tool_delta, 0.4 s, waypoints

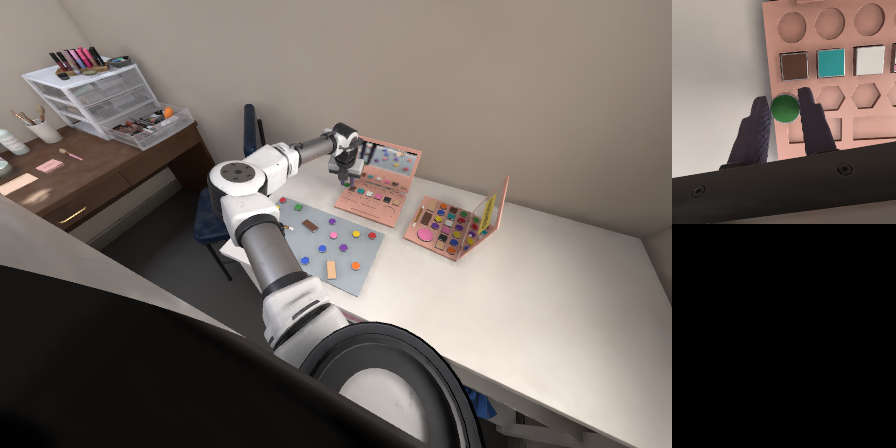R 43 559 644, 9 96 25, 95 -1 -31, 25. Base. Camera 623, 0 78 62, 100 0 0

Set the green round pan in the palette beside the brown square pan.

R558519535497501515495 B500500500
